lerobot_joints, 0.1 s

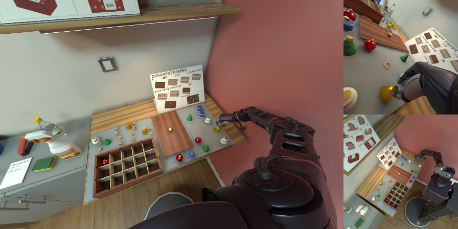R joints 35 67 -67 47 147 -50 -98, 422 -479 71, 5 5 -100, 76 64 7, 8, tips 13 25 105, 13 54 106, 5 36 62, -8 33 55, -18 33 50. Torso joints 828. Base. Head -20 50. Camera 123 -31 704, 60 -22 -77, -34 -94 0
{"j1.pos": 35.1, "j2.pos": 67.0, "j3.pos": -66.5, "j4.pos": 47.3, "j5.pos": 146.7, "j6.pos": -50.1, "j7.pos": -98.1, "grip.pos": 10, "thumb_x.pos": 12.8, "thumb_y.pos": 24.5, "thumb_z.pos": 104.8, "index_x.pos": 13.1, "index_y.pos": 54.1, "index_z.pos": 105.7, "middle_x.pos": 5.3, "middle_y.pos": 36.1, "middle_z.pos": 61.8, "ring_x.pos": -8.0, "ring_y.pos": 33.4, "ring_z.pos": 55.5, "little_x.pos": -18.2, "little_y.pos": 32.8, "little_z.pos": 50.0, "t1.pos": 827.5, "forward.pos": 0.0, "left.pos": 0.0, "turn_left.pos": 0.0, "pan.pos": -20.0, "tilt.pos": 50.1}

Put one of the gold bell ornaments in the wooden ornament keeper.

{"j1.pos": 33.6, "j2.pos": 65.3, "j3.pos": -63.9, "j4.pos": 45.1, "j5.pos": 145.1, "j6.pos": -50.7, "j7.pos": -99.3, "grip.pos": 10, "thumb_x.pos": 12.8, "thumb_y.pos": 24.6, "thumb_z.pos": 104.8, "index_x.pos": 13.0, "index_y.pos": 53.9, "index_z.pos": 105.7, "middle_x.pos": 5.3, "middle_y.pos": 36.2, "middle_z.pos": 61.9, "ring_x.pos": -8.0, "ring_y.pos": 33.3, "ring_z.pos": 55.5, "little_x.pos": -18.1, "little_y.pos": 32.8, "little_z.pos": 50.1, "t1.pos": 826.9, "forward.pos": 0.1, "left.pos": 0.0, "turn_left.pos": 0.0, "pan.pos": -20.0, "tilt.pos": 50.1}
